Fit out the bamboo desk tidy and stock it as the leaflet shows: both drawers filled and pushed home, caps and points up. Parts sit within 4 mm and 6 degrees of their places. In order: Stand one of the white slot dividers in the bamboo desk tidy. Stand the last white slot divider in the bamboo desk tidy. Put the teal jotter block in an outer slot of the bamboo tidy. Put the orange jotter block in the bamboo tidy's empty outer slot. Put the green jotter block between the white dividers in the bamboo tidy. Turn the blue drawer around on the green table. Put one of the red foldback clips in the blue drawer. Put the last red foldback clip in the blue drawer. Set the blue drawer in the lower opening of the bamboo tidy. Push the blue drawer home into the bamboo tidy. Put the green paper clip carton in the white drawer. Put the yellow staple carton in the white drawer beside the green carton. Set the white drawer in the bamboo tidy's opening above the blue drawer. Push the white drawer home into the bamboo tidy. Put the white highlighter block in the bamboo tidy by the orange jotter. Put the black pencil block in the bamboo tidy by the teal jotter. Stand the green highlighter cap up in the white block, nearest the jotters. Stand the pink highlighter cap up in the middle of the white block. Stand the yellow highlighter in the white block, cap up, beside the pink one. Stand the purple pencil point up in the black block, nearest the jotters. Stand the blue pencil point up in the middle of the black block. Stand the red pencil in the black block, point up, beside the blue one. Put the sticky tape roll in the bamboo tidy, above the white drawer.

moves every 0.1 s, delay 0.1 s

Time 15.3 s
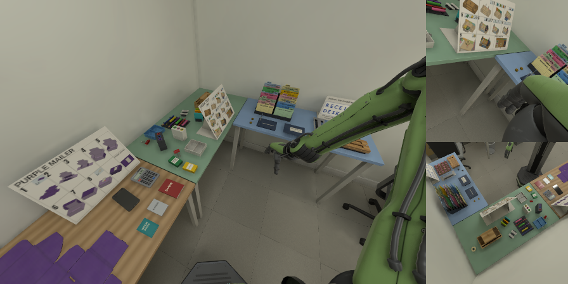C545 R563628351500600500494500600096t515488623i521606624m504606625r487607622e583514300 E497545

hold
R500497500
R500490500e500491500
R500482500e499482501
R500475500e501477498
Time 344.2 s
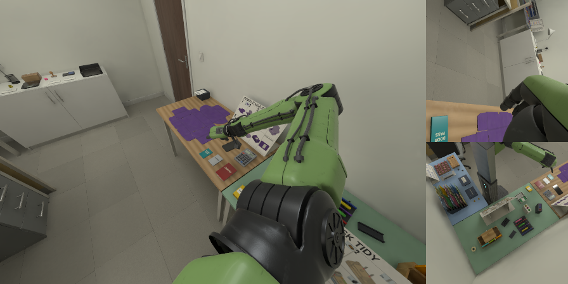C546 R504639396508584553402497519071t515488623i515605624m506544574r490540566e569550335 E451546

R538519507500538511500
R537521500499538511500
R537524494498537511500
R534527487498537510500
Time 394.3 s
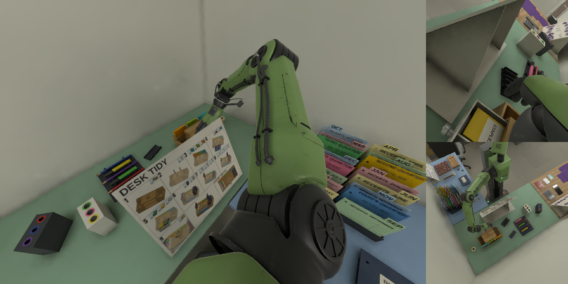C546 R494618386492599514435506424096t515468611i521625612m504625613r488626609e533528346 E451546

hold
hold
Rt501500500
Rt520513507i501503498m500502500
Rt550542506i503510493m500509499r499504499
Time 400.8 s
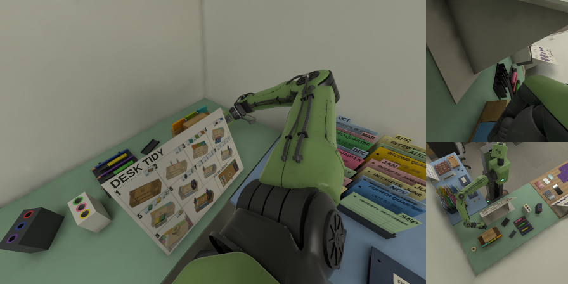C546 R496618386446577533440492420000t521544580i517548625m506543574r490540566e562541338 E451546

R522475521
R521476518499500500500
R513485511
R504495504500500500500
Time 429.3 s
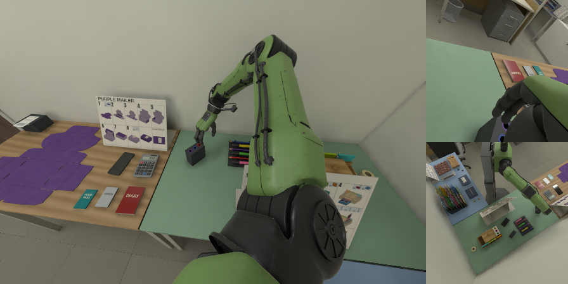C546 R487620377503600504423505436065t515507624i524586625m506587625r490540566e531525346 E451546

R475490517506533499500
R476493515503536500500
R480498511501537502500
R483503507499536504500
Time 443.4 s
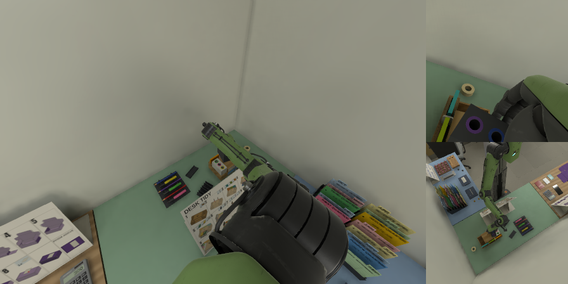C546 R514656395496599512592499538044t515516625i523575626m506575625r490543556e536612321 E451546

B500500451
B500500465
Rt502530492m500486496 B500500483
R498499500
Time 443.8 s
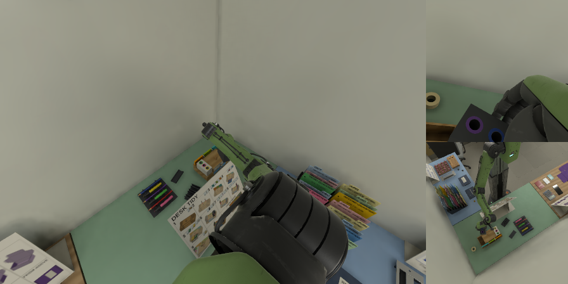C546 R513656395496599512592499538044t515516625i523575626m506575625r490543556e537612321 E451546

hold
hold
hold
hold
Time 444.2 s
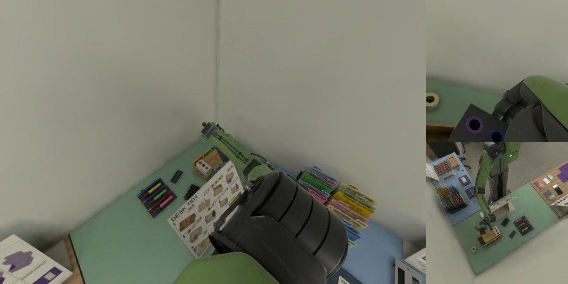C546 R513656395496599512592499538044t515516624i523576626m506576626r490543556e538612321 E451546

hold
hold
R499498500
R500495500e500495500
R500491500e500491500
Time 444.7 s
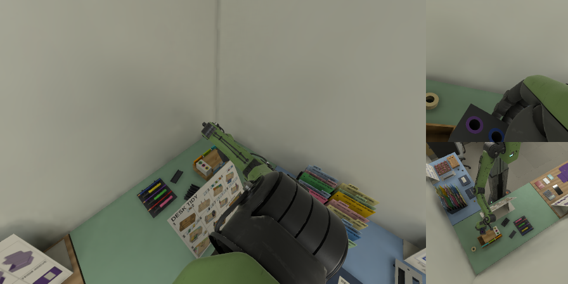C546 R513656395496599512592499538044t515516624i523576626m506576626r490543556e538612321 E451546

R500492499e500492500
hold
hold
hold
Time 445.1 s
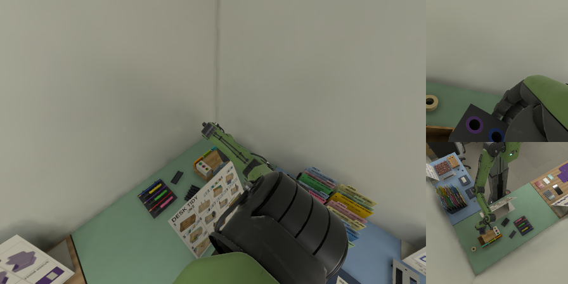C546 R513656395496599512592499538044t515516624i523576626m506576626r490543556e538612321 E451546

hold
hold
R501502509500497500500
R502505520500494501500
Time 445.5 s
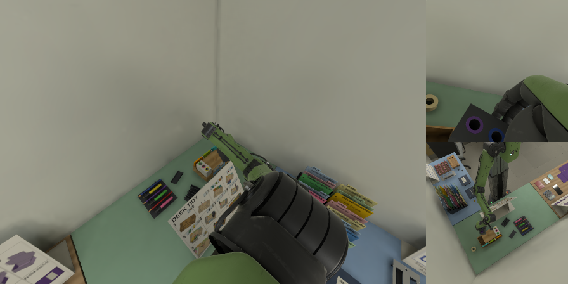C546 R513656396496599512592499539044t515516624i523575626m506576626r490543556e538612321 E451546

R503509531500490501500
R504513539500487501500
R505516538500485501500
R504517534500485501500
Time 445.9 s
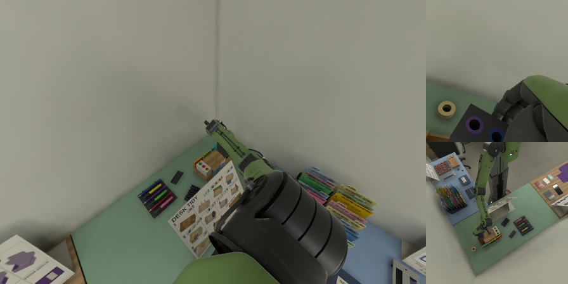C546 R515661410493599510585501553044t515516624i524576626m506576626r490543556e534609325 E451546

R501518528500485501500
R499518522500485501500
R499515514501488501500
R499510508501492500500
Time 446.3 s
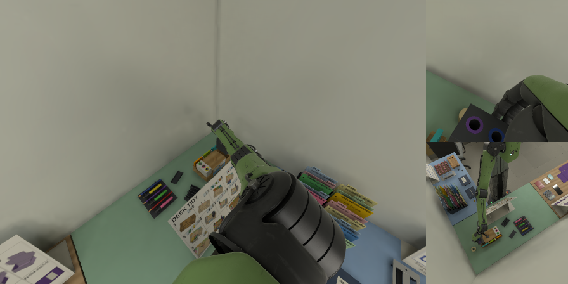C546 R515669421490599507571503570044t515516624i524576626m506576626r490543556e526604330 E451546

R499504503
hold
R500500500501500500500
R500500500
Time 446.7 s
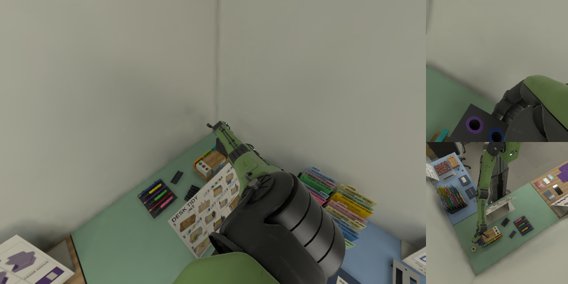C546 R515671423489599507567502574044t515516624i524576626m506576626r490543556e524603332 E451546

hold
hold
R502500499
hold
R502499499
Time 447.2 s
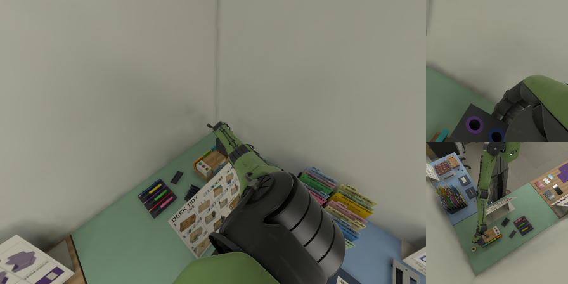C546 R515671423489599507567502574044t515516624i524576626m506576626r490543556e524603331 E451546

hold
hold
hold
R499502500
R499509500e499508501
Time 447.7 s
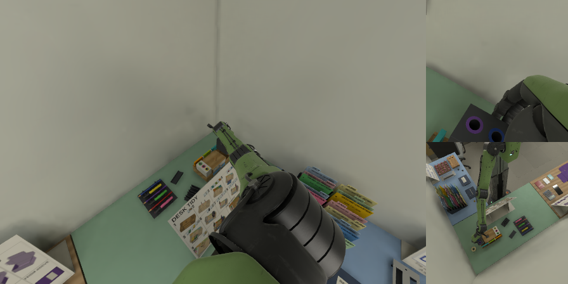C546 R516671422489599507567502574044t515516624i524576626m506576626r490543556e525603331 E451546

R500517499e500517500
R500522500e499520500
R499521501e498520501
R499518500e500521500
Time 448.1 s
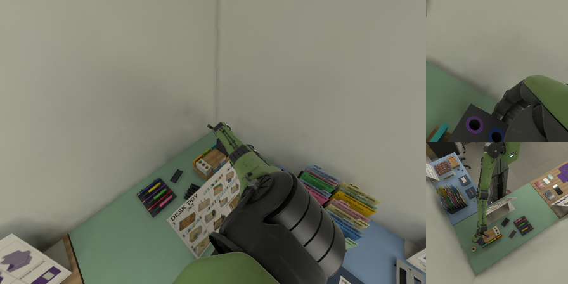C546 R516672422489599507567502574044t515516624i524576626m506576626r490543556e524603331 E451546

R499510500e501515500
hold
hold
hold
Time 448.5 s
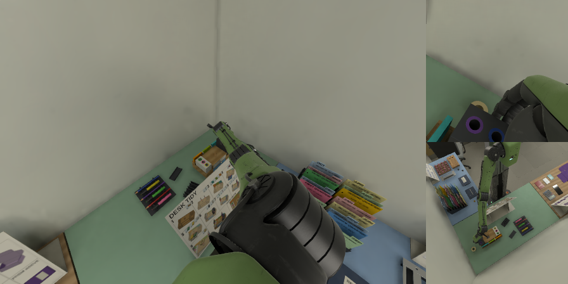C546 R515671423489599507567502574044t515516624i524575626m506576626r490543556e524603331 E451546

hold
hold
R500501499
R500503499e500504500
R500504500e500505500
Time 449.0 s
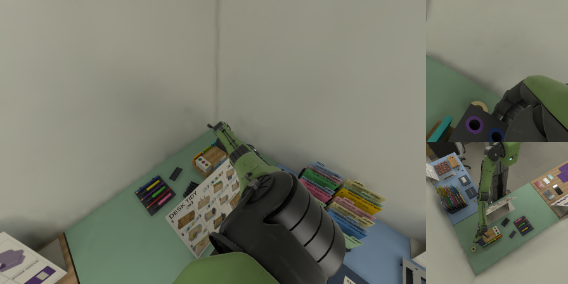C546 R516672422489599507567502574044t515516624i524576626m506576626r490543556e524603331 E451546

R500502500
hold
hold
R497498499500501500500
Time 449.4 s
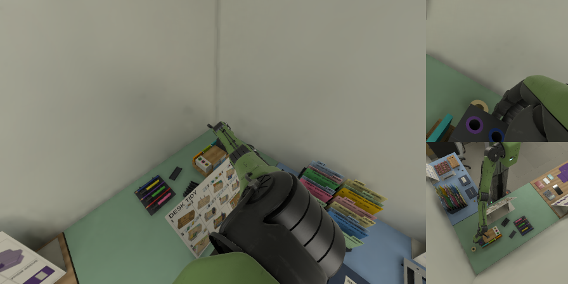C546 R516671422489599507567502574044t515516624i524575626m506576626r490543556e525603331 E451546

R494496499
R495496499
R498498500500500500500
hold
